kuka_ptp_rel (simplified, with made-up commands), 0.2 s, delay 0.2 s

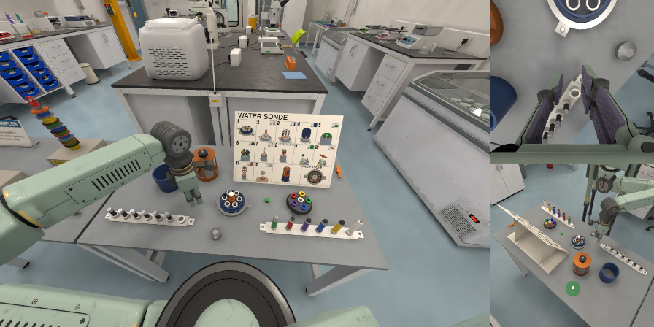R joints -79 105 82 130 74 86 27, 579 73 104, 0 0 -100, -98 -20 0, 27. Torso joints 608. Base. Camera 235 -20 580, 68 -17 -71, -24 -97 0

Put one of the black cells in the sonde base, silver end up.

PTP_REL {A1 -4.10, A2 -1.14, A3 0.78, A4 -2.04, A5 1.30, A6 0.57, A7 6.20}
